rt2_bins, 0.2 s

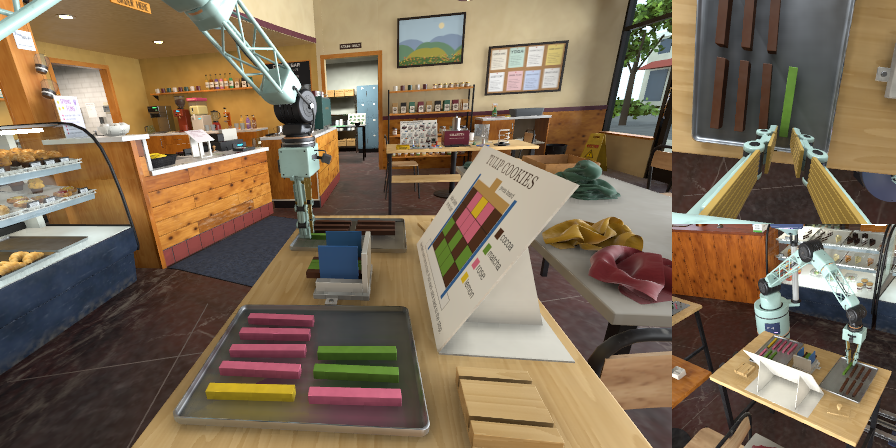R 780 511 37, 0 0 -100, -58 -82 0, 25. Base. Camera 489 -356 367, 38 86 -33, 90 -42 -5

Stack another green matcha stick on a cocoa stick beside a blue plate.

0 128 128 125 128 128 128 218 128 128 128
